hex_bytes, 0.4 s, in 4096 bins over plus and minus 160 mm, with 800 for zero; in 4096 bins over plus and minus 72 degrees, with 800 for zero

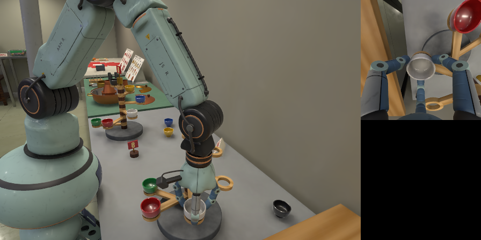R 47 430 412, 0 100 2, 10 -2 99, 51, tips 0 -35 147, 30 16 146, -28 16 146. Base. Camera 595, 1 40 92, 100 -2 0

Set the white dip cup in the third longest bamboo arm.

80D80475C8077F57F97A780075780888F85A80976A859815800800800
